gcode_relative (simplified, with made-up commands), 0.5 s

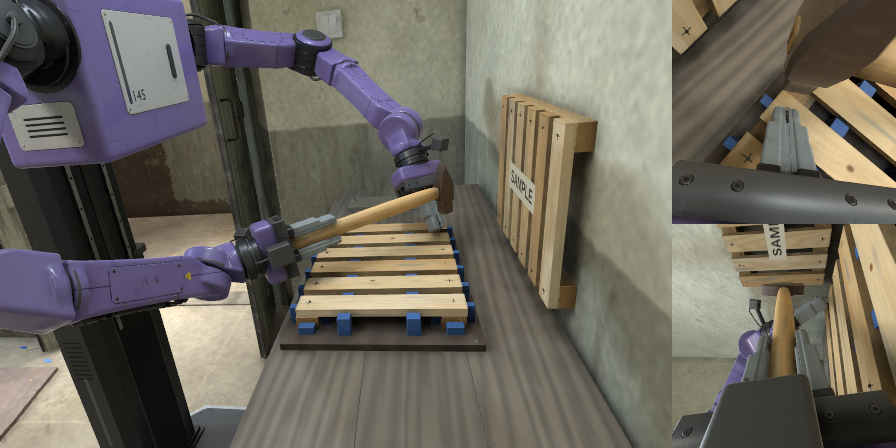R 415 -64 925, 85 52 11, 16 -6 -99, 25. L 595 85 868, 29 -49 -82, -85 -52 0, 1. Base. Camera 554 -709 1193, -18 91 -36, 98 15 -10

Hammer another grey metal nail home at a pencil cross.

T1 G91 G1 X0.0 Y0.0 Z0.0 A0.0 B0.0 C0.0 S0.0
T2 G91 G1 X0.4 Y-0.3 Z-4.2 A0.0 B0.0 C0.0 S3.2
